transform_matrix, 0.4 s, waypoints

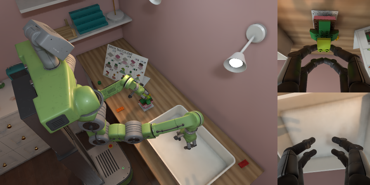R 482 -431 195, 0 0 -100, 14 99 0, 41, tips 18 -28 147, 18 29 147, -18 28 146, -18 -28 146. L 520 37 152, 55 -2 -84, 2 100 -1, 25, tips 18 20 146, 18 -21 146, -18 -5 141, -18 5 141. Base. Camera 45 -675 1195, 32 55 -77, 84 -55 -4
right matrix: -0.991 0.137 -0.001 0.482 0.137 0.991 -0.002 -0.431 0.001 -0.002 -1.000 0.195; gripper: 0.041; thumb: 0.018 -0.028 0.147; index: 0.018 0.029 0.147; middle: -0.018 0.028 0.146; ring: -0.018 -0.028 0.146
left matrix: -0.835 0.021 0.549 0.520 0.014 1.000 -0.017 0.037 -0.550 -0.007 -0.835 0.152; gripper: 0.025; thumb: 0.018 0.020 0.146; index: 0.018 -0.021 0.146; middle: -0.018 -0.005 0.141; ring: -0.018 0.005 0.141
base: 0.000 0.000 0.000

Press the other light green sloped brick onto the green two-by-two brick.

left matrix: -0.830 0.022 0.557 0.520 0.020 1.000 -0.010 0.038 -0.557 0.003 -0.831 0.144; gripper: 0.010; thumb: 0.018 -0.008 0.133; index: 0.018 0.018 0.126; middle: -0.018 0.016 0.129; ring: -0.018 -0.015 0.129
